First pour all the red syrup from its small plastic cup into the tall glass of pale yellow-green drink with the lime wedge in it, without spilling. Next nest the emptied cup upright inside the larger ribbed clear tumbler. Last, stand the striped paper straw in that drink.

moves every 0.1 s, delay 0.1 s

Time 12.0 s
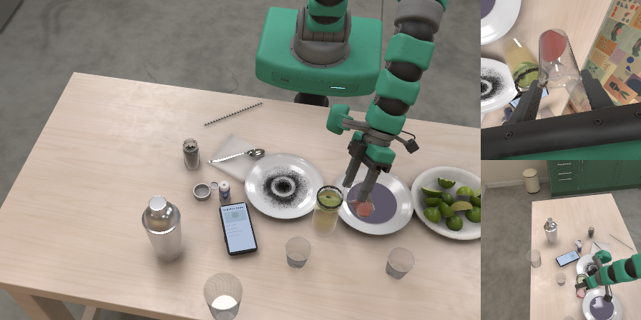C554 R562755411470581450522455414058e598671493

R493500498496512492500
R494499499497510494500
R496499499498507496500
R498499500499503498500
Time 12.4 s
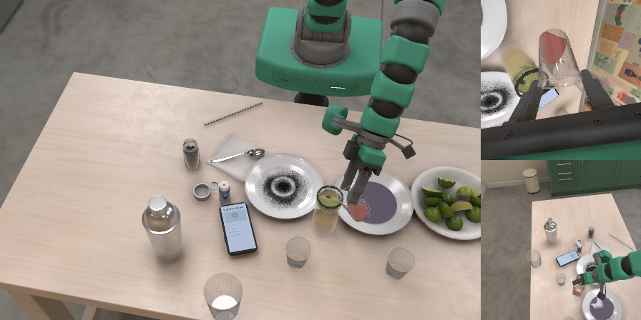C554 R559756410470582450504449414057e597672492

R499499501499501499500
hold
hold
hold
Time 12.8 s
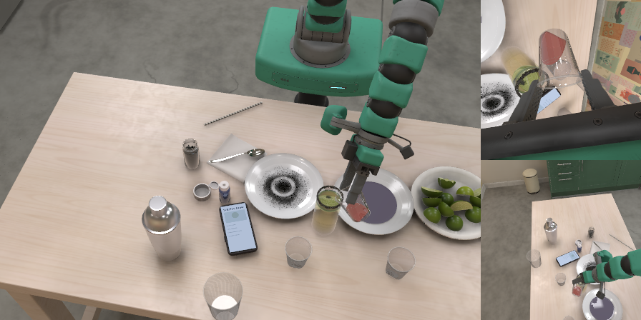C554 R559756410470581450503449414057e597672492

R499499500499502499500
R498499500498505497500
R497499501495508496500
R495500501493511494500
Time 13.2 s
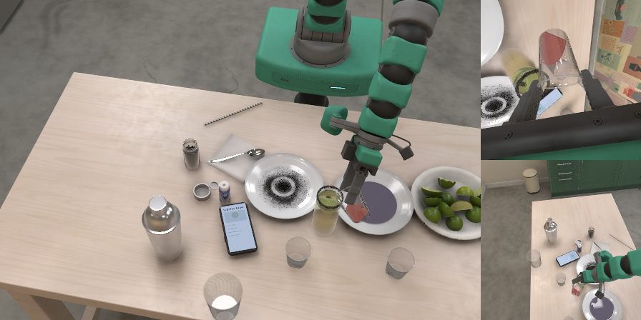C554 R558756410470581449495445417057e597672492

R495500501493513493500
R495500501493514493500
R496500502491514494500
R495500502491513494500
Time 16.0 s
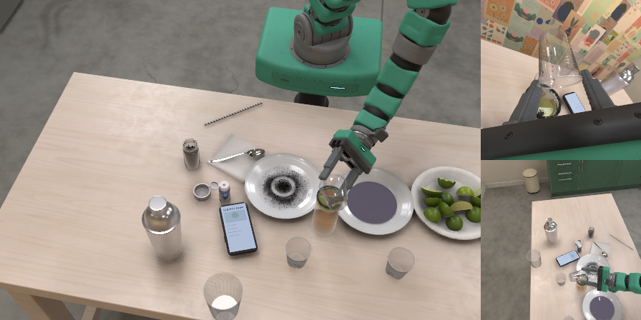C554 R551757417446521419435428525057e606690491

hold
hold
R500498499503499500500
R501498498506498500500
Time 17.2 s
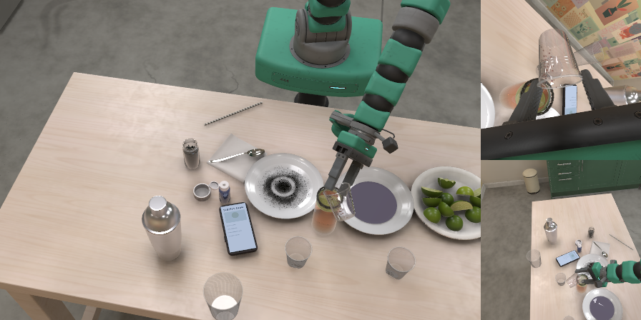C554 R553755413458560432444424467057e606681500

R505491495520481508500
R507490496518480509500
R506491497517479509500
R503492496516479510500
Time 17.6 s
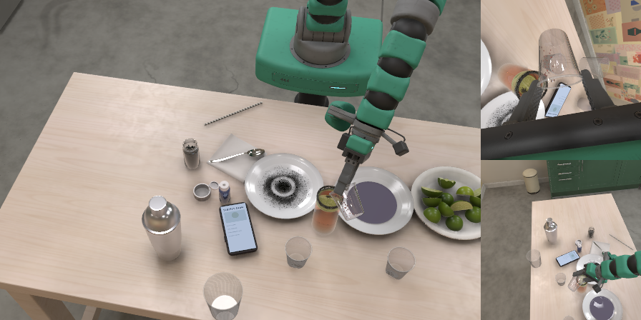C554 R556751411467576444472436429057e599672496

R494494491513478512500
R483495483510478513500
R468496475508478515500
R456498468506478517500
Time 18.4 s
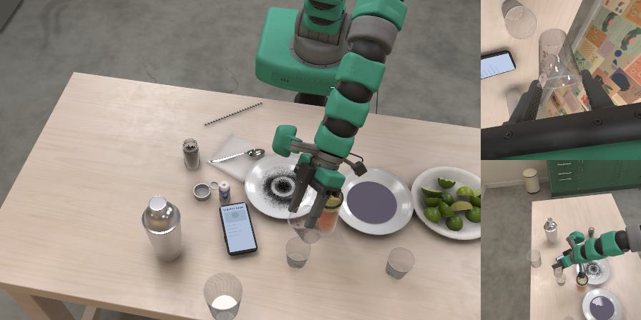C554 R525750388465575444552466422057e567671474

R446499464502477518500
R447499463502477518500
R449501465502479517500
R454504468501482515500
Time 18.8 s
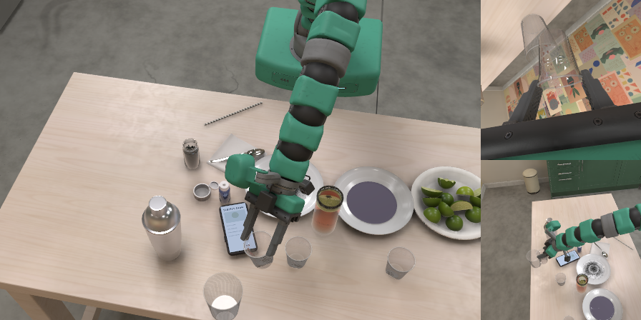C554 R503750371467570437582489444057e543676463

R461508475500486511500
R471510481499491507500
R482512489499496504500
R491507493
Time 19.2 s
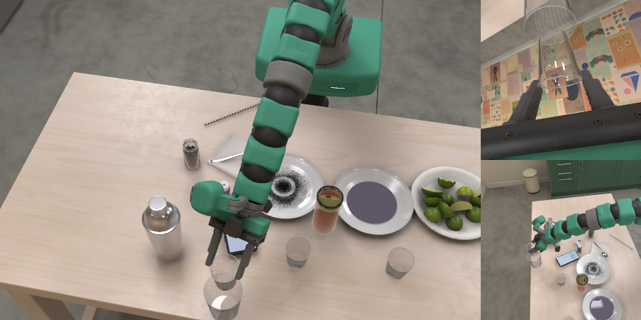C554 R489755363468568434590500457057e528684458

R497503497
R498501500499500500500
hold
hold
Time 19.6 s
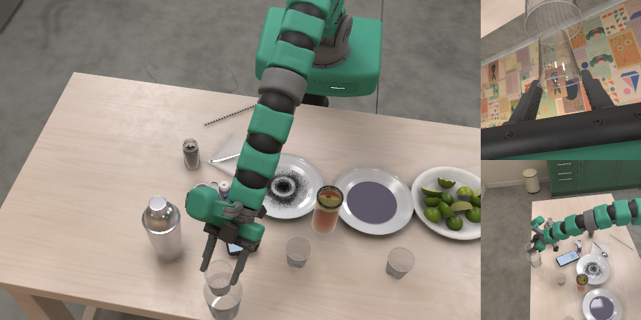C554 R488756362468567433590500457057e527686457

hold
hold
hold
hold
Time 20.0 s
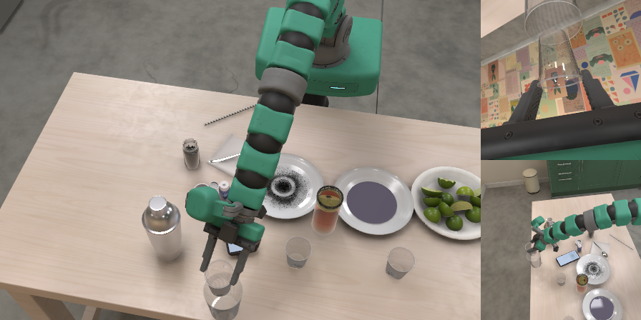C554 R488756362468567433590500457057e527686457

hold
hold
hold
hold
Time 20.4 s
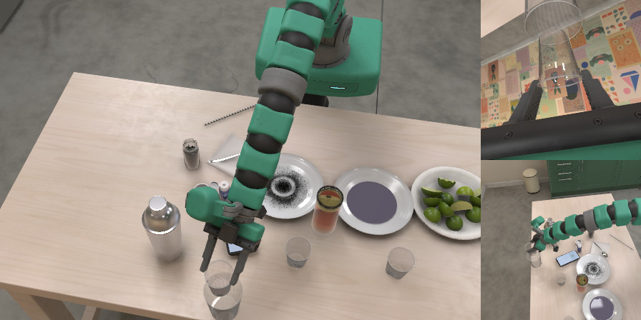C554 R488756362468567433590500457057e527686457

hold
hold
hold
hold
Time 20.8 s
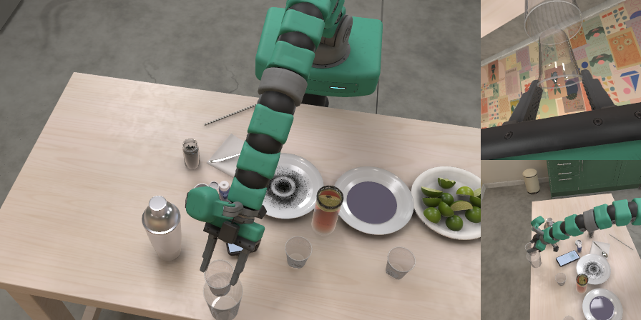C554 R488756362468567433590500457057e527686457

hold
hold
hold
R502501501
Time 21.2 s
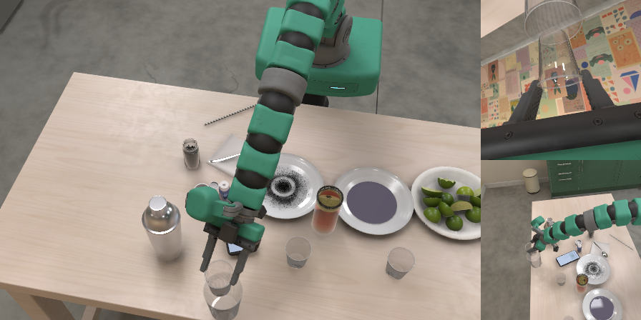C554 R488756362468567433590500457057e527686457

R503506500
R503512500
R502518500
R502522500
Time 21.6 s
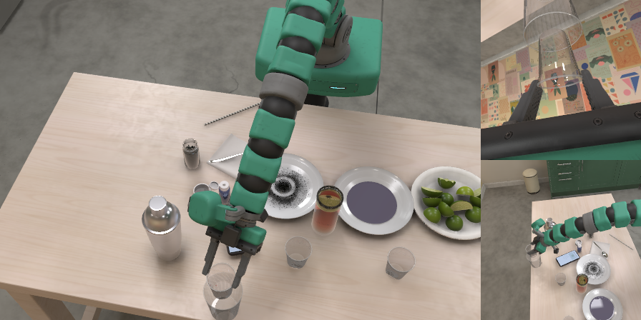C554 R489762361468567433590500457057e528689456

R502523501
R500520501
R500515501
R501508500
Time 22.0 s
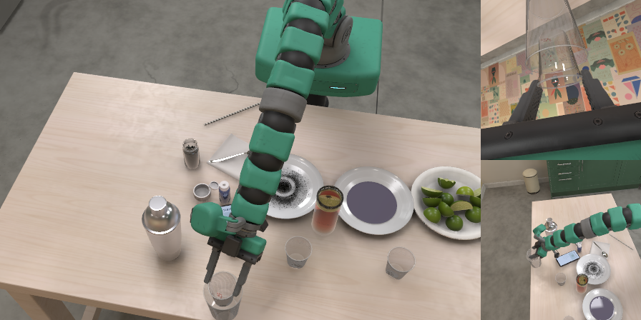C554 R490772361468567433590500457057e528696454

R500503501
hold
hold
hold
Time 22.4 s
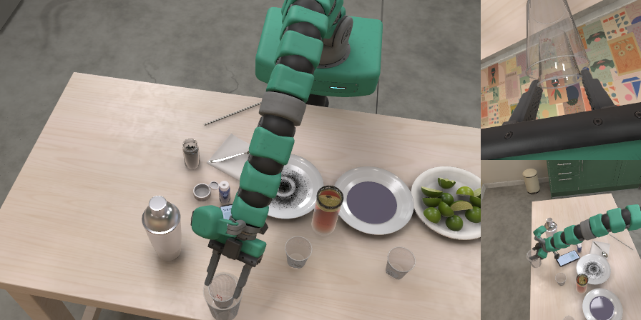C554 R489773361468567433590500457057e527697454

hold
hold
hold
hold
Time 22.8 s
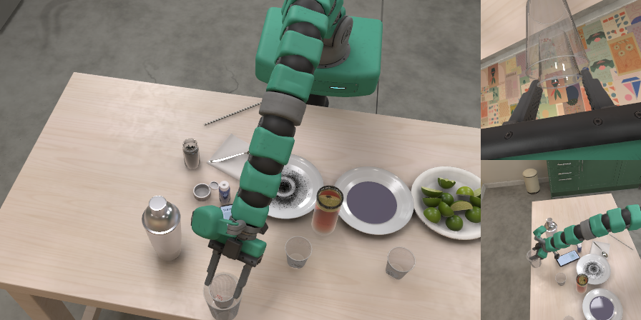C554 R489773361468567433590500457057e527697454

R500498502
hold
hold
hold
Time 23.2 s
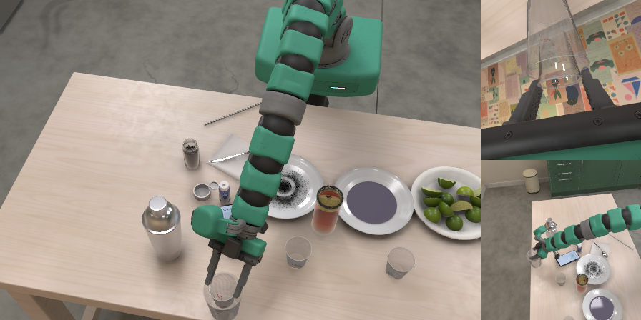C554 R490773362468567433590500457057e528697454

hold
hold
hold
hold
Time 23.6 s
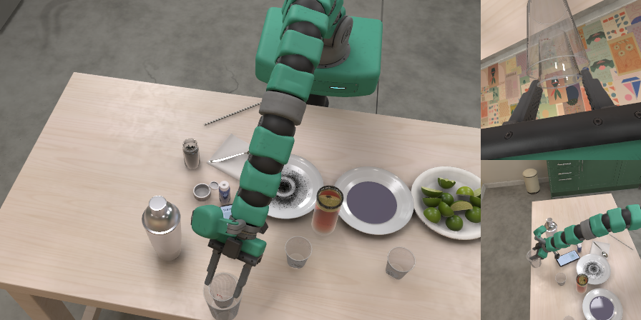C554 R489773362468567433590500457057e528697454

hold
hold
hold
R500500500
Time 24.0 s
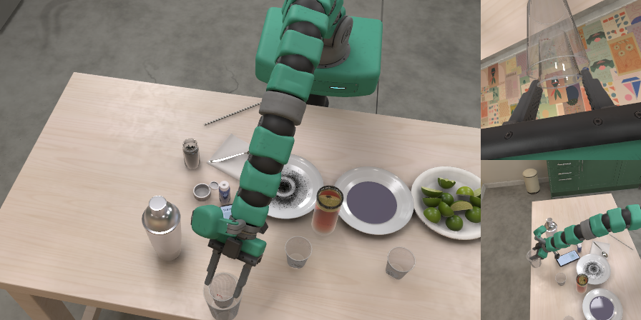C554 R489773362468567433590500457057e528697454

R500502500500500500515
hold
R501499501
hold
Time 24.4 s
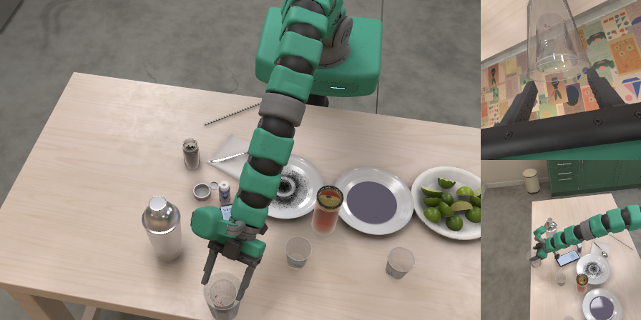C554 R489774362468567433590500457072e527697454

R501498501
R501494503
R502489506
R504480512500499500500
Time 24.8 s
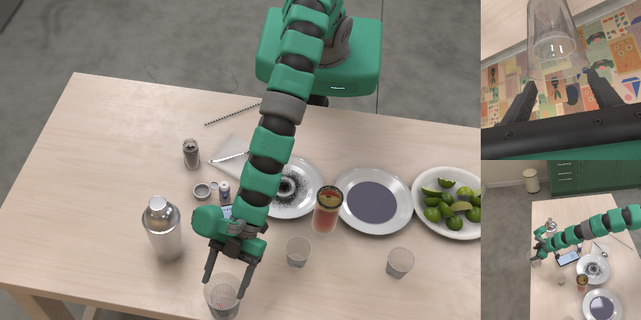C554 R490772363468567433590500457072e528695454

R505472518501498501497
R505464523502494502500
R503461527503491502497e491461529
R501458531504487503500e485461536
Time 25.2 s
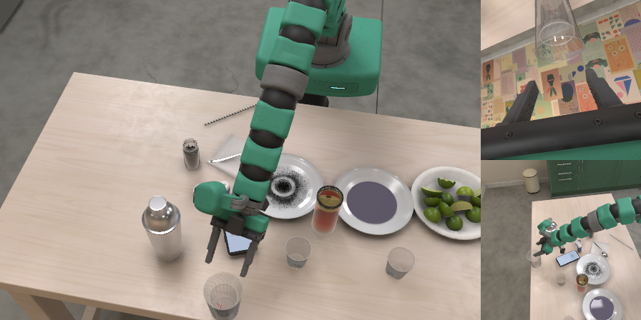C554 R492760371472567431593502463066e528684461

R499457534505483505497
R498455537506481505500
R497451539507479505497
R496453543507477506500
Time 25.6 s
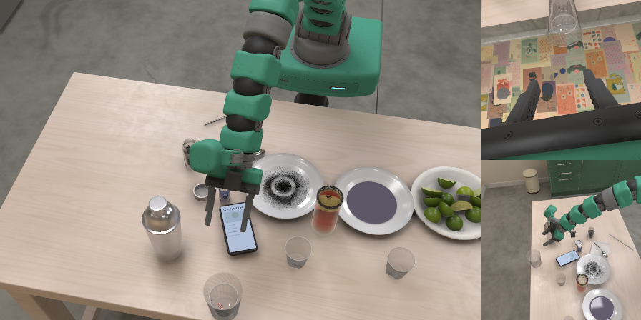C554 R491741386484570430599511489060e519667479

R495459545507476506497
R495472548507475506500
R495485551507474506497
R495497554508473506500
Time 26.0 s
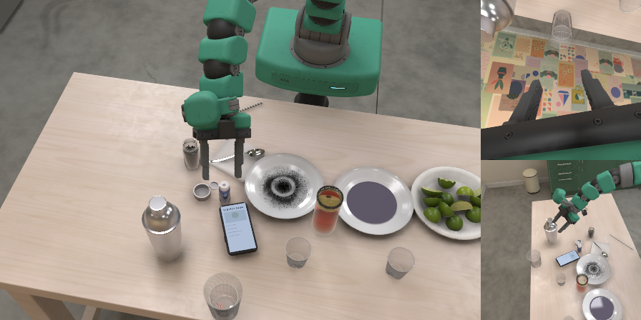C554 R489726409504576435593521531054e505657506

R495503555508472507497
R494506557509472507500
R493507558509472507497
R493506557509472507500
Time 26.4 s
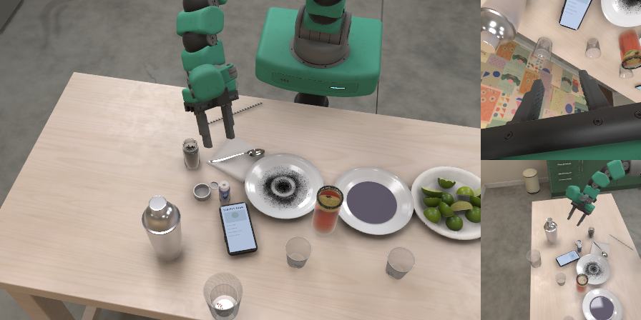C554 R487728434520584449568525568048e496658522

R492505558509472507497
R492507558508472507500
R492509558509472507500
R493514556509474506500
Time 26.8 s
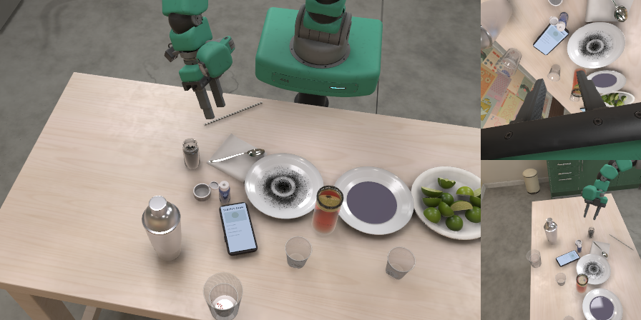C554 R485731456526590465536524590045e493658530

R494523554509475506500
R493533551508477506497
R495541548507478506500
R495548546506479505497
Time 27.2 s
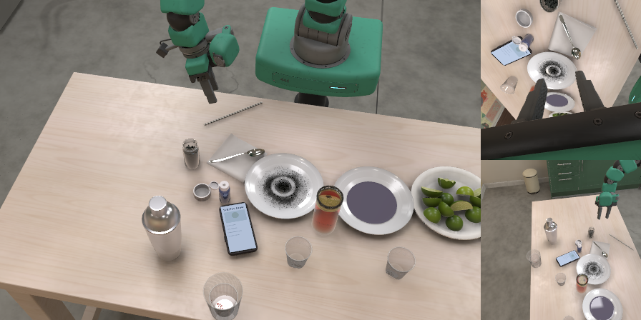C554 R482746481526596487495515599042e490663540

R495550545506480505500
R495550543506481505497
R496549541506482505500
R496548535504485504500
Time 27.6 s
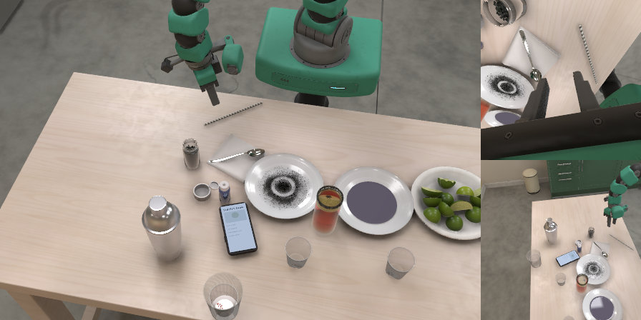C554 R480767497520598500468506595036e487670545

R498548527503489503500
R499544517502493502500
R499539507501497501500
R500533503501499500497
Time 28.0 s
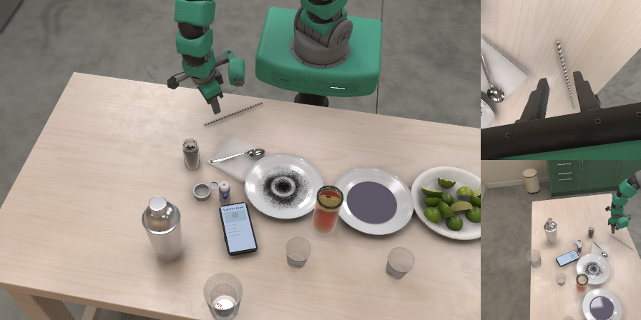C554 R479791508516598508454500589036e481682543

R500525501
R500517500
R499508499499500501500
R500503500
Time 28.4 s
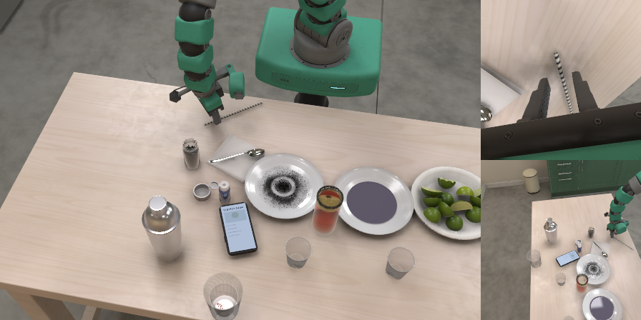C554 R479799508516598508453500588033e478687539

hold
hold
hold
hold
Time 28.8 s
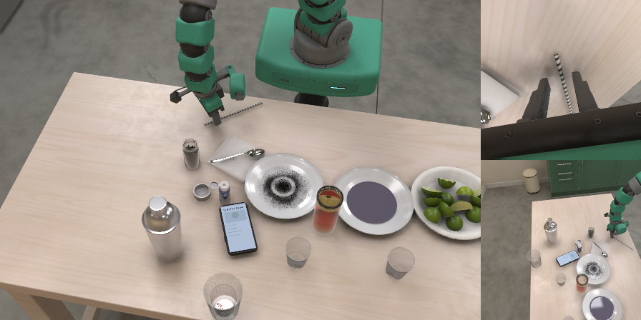C554 R479800508515599508453500588033e478687539

hold
hold
R499499500
hold
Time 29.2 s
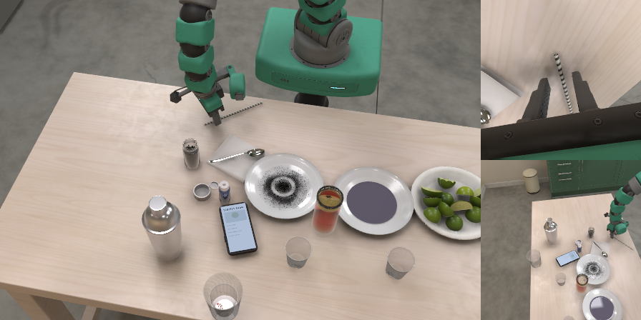C554 R479800508515599508453500588033e478687539

R500499500
hold
R500499500500500500497
R499501501500500500496
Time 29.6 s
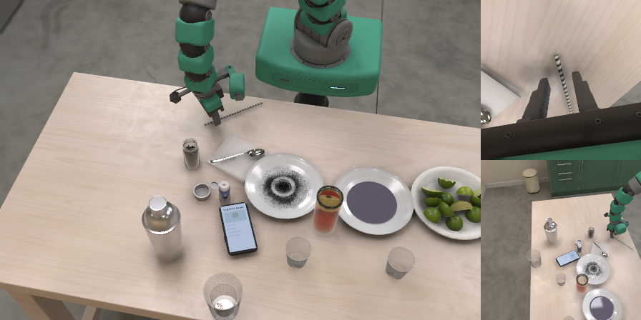C554 R479800508515599508453500588033e478687539

R499503501
R498503501500501500497
R498503501
R499504501500500500497
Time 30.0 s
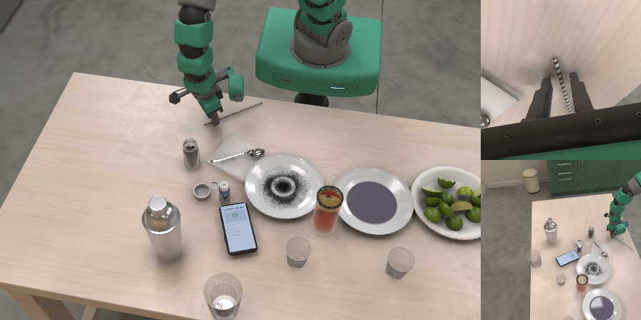C554 R478802508515598508454500589026e477689538

R500504501
R500504500
R500499500
hold
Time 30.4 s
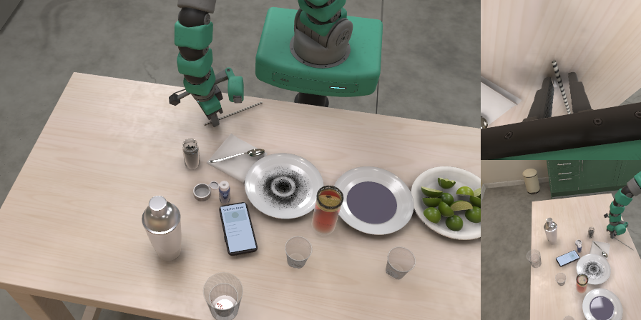C554 R478803508515598508454500589023e476689538

hold
hold
hold
hold
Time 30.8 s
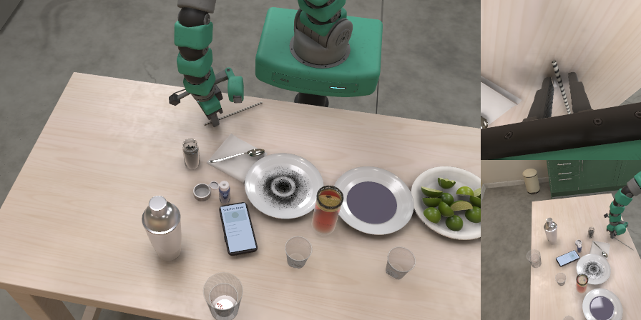C554 R478803508515598508454500589023e476689538

hold
R500498500500500500497
hold
hold
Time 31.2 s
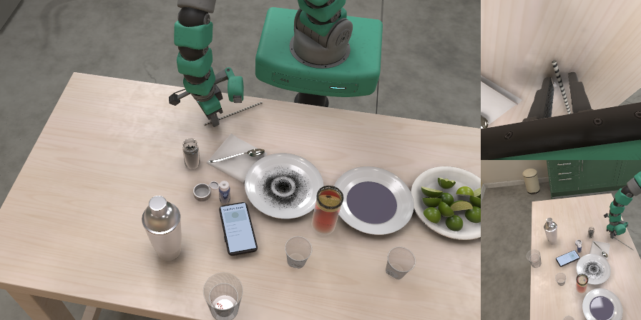C554 R478803508515598508454500589020e476689538

R500499500500500500497
hold
R500499500500500500497
hold
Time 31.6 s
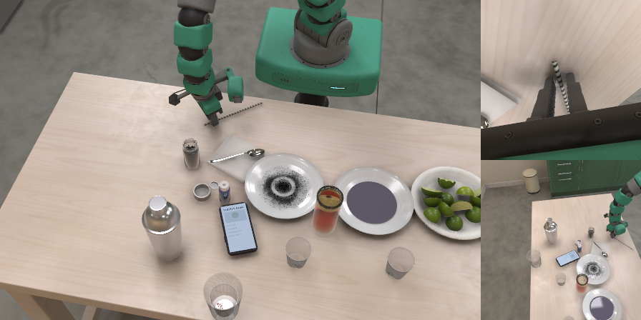C554 R478803508515598508454500589014e476689538

R501499501500500500497
hold
R500499500500500500497
hold
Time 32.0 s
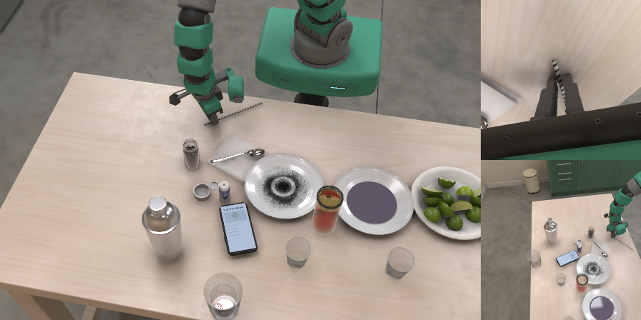C554 R478803508515598508454500589007e476689538

R500499500500500500497
hold
hold
R500499500
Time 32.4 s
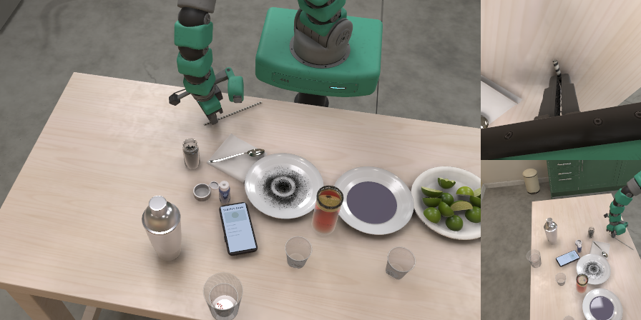C554 R478802508515598508454500589005e476689538

R500496501
R500491501500500500507
R500482500
R501473499
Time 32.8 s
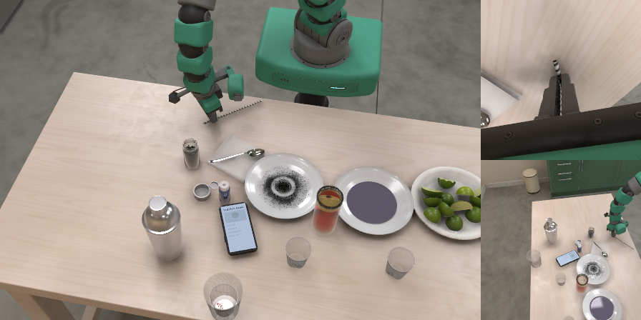C554 R478800508515598508454500589005e477688539

R503465494499500502500
R506459487497500505500
R513458476495499508500
R518457467493498511500
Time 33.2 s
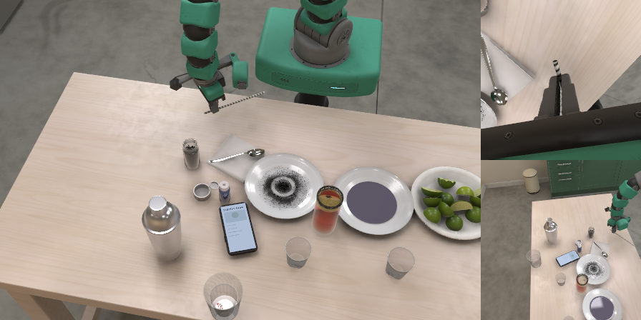C554 R481782502507600504453500588005e488674541

R522458459491498514500
R525460455489498515500
R529462453488498516500
R530464454488498517500
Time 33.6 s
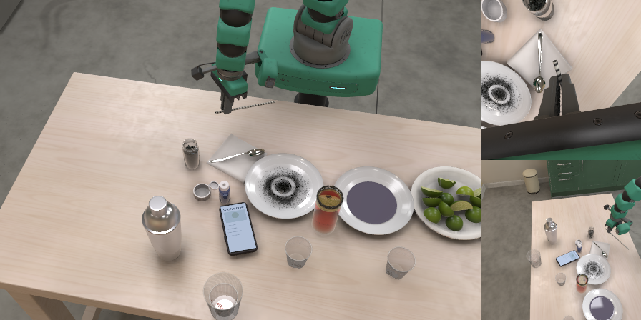C554 R492764482483598490451501587005e511657531

R532466456488498517500
R533469459488498516500
R533470460488498516500
R533469459488498517500
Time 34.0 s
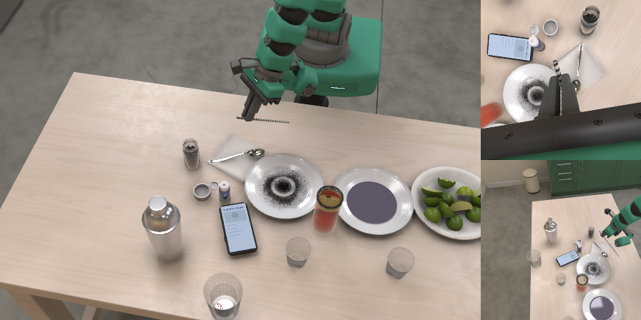C554 R505750464459587473448502586005e546649520

R533468458488498518500
R533468458488498518500
R535467457488498518500
R537467456488497520500
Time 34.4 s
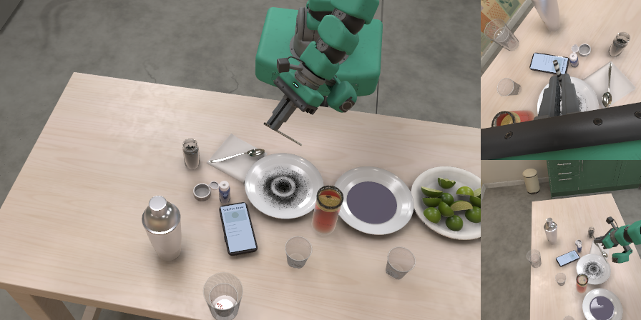C554 R518738447441570460446503584005e573651515

R539469456487497521500
R541471457486498522500
R541475459486497521500
R539484462488497519500
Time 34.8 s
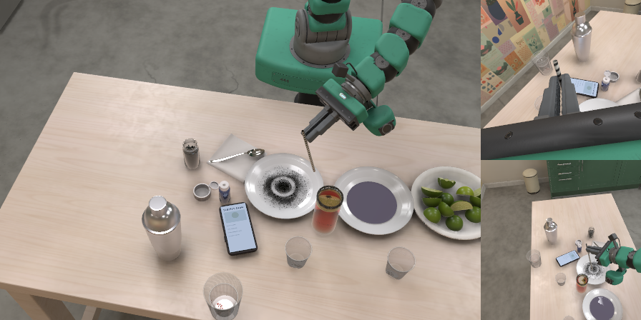C554 R536725427425539447443501582005e605667511

R532492468491498514500e527537487
R523501476495498509500e514523485
R515504484497498505500e507513488
R508505492
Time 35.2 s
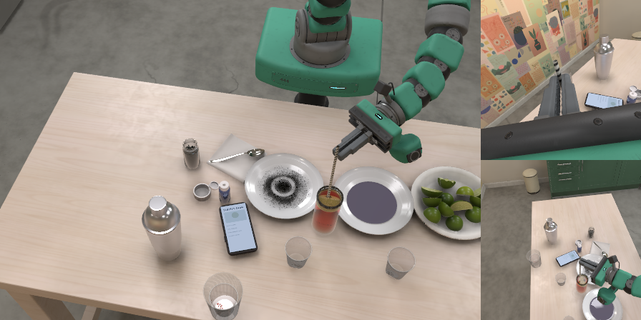C554 R550723414421518441440500580005e619684504

R503503496
hold
hold
hold
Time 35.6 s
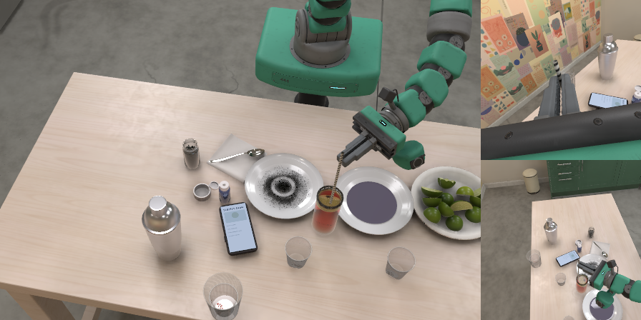C554 R551724412421518441440500580005e619685502

R499501501
R499504501e498498496
R499509501500501500500e499500493
R498514500
